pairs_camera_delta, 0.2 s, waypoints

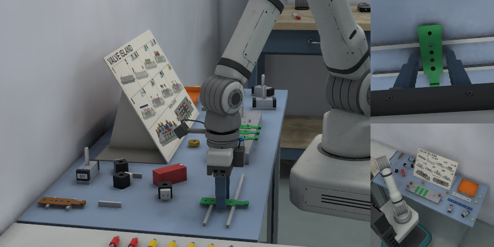R 78 156 1291, 3 95 31, 20 -31 93, 40. Camera 566, -2 -95 -31

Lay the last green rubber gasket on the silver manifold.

position x=+0 y=+0 z=+0 rotation rx=+0.2 ry=+0.2 rz=+0.2 grip=-38
